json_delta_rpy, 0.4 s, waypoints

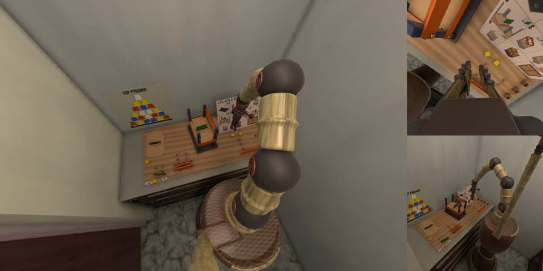R 553 -205 239, 0 1 -100, 69 -72 -1, 20. Base. Camera 45 171 1054, 51 -14 -85, -26 -96 0

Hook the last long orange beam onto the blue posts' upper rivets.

{"arm": {"position": {"x": -75.1, "y": -91.9, "z": -84.9}, "rotation": {"roll": -0.6, "pitch": 0.1, "yaw": 24.9}}, "base": {"forward": 0.0, "left": 0.1, "turn_left": 0.0}}
